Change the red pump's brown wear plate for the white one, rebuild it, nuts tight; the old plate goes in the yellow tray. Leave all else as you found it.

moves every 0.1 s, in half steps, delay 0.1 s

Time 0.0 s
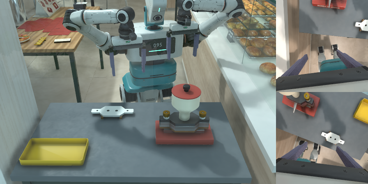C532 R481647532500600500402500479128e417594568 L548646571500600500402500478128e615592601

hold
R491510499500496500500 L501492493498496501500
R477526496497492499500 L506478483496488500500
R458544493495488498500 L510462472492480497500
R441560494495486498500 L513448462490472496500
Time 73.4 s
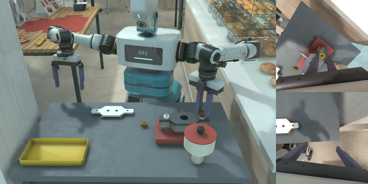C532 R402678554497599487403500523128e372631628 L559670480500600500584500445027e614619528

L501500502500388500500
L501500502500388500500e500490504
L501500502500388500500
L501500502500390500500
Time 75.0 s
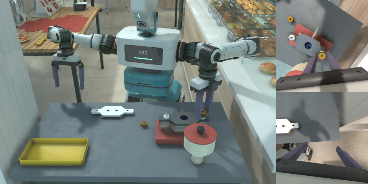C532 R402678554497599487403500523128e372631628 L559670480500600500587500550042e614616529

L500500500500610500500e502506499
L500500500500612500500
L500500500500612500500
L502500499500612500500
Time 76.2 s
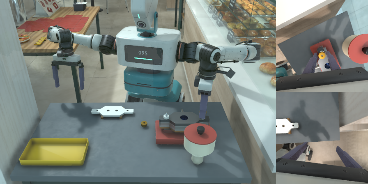C532 R402678554497599487403500523128e372631628 L559670480500600500460500408042e615622527

L498498501500612500500
L500500500500612500500
L502502499500612500474e498504496
L500500500500610500500
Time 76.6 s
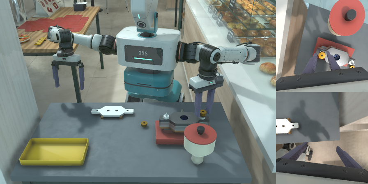C532 R402678554497599487403500523128e372631628 L559670480500600500405500469042e614623526

L500500500500604500500
L500500500500566500500
L500500500
hold
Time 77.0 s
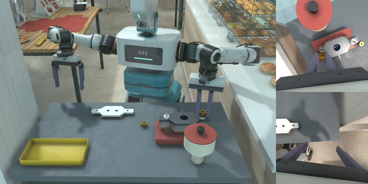C532 R402678554497599487403500523128e372631628 L559670480500600500404500528027e615625526

hold
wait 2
L500500500500456500500e499492503
L500500500500410500500
L500500500500394500500
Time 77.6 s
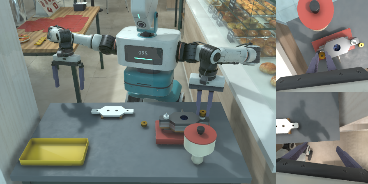C532 R402678554497599487403500523128e372631628 L559670480500600500401500515027e614624526

L500500500500392500500
L500500500500392500500e502490506
L500500500500392500500
L500500500500392500500
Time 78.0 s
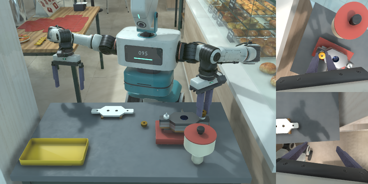C532 R402678554497599487403500523128e372631628 L559670480500600500427500432027e614622527

L500500500500392500500
L500500500500392500500e500490504
L500500500500392500500
L500500500500392500500
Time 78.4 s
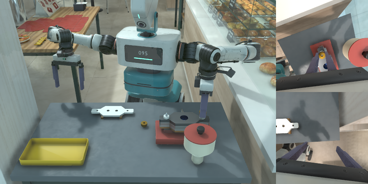C532 R402678554497599487403500523128e372631628 L559670480500600500499500400027e614621527

L500500500500392500500
L500500500500392500500e500488504
L500500500500392500500
L500500500500392500500
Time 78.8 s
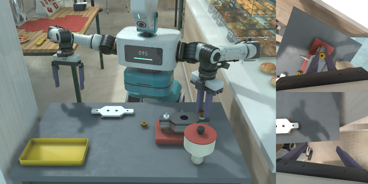C532 R402678554497599487403500523128e372631628 L559670480500600500572500430027e614619528

L500500500500392500500
L500500500500392500500e500490504
L500500500500392500500
L500500500500392500500
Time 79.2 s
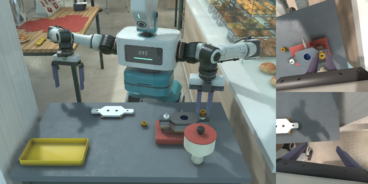C532 R402678554497599487403500523128e372631628 L559670480500600500600500494027e614618529

L500500500500392500500e498488505
L500498500500392500500
L500496500500392500500
L500496500500392500500
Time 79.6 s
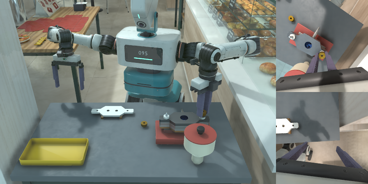C532 R402678554497599487403500523128e372631628 L559670480500600500566500575027e614615530

L500496500500400500500e498486505
L500496500500438500500
L500498500500478500500
hold
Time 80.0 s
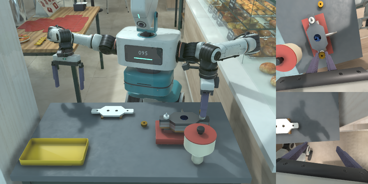C532 R402678554497599487403500523128e372631628 L559669480500600500515500599027e614614530

hold
L500476500
L493458499500502500500
L461464490500514500500
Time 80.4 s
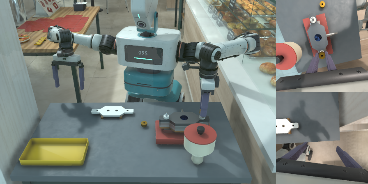C532 R402678554497599487403500523128e372631628 L559667480500600500514500599027e613613530

L426486478500528500500
L408504470499536498500
L406514471500536500500
L407516473499536503500
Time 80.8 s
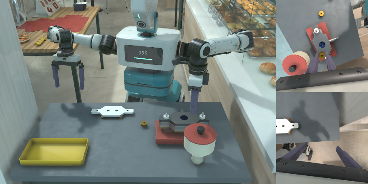C532 R402678554497599487403500523128e372631628 L546663476501600500531499595027e602608524

L406518471499536503500
L406524471498536501500
L409534472498534501500
L416548474498532501500e422516473
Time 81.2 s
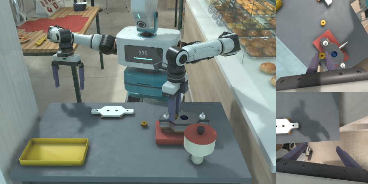C532 R402678554497599487403500523128e372631628 L525667470501600501555499583027e584608515

L420560474498530501500
L426568476498528501500
L431568478499526503500
L440566481501524502500
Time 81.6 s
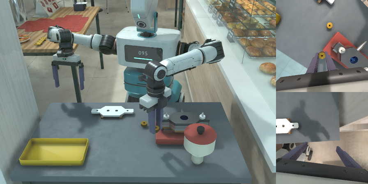C532 R402678554497599487403500523128e372631628 L507680465501600500573499568027e567614509

L452562483500518500500
L472552490498510501500
L490540496498504501500
L499528498
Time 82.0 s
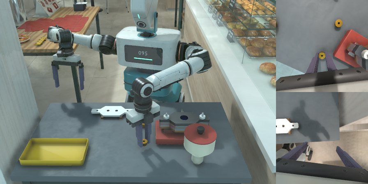C532 R402678554497599487403500523128e372631628 L497693461500600501582499557027e556622507

L498520501500500500515
L501510502
hold
L500504500500500500500
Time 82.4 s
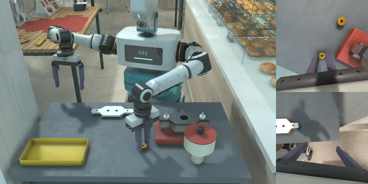C532 R402678554497599487403500523128e372631628 L497698461500600500582500557027e556624506

L500502500
hold
hold
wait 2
L500500500500536500500
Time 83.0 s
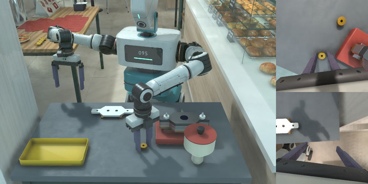C532 R402678554497599487403500523128e372631628 L497698461500600500582500557042e557624506

L500500500500574500500
L502502499500588500500
L500500500500588500500
L500500500500586500500
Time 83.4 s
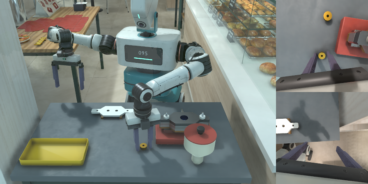C532 R402678554497599487403500523128e372631628 L497698461500600500599500517042e557626506

L500496500500580500500
L500478500500552500500
L503456501500520500540
L516436507500514500540
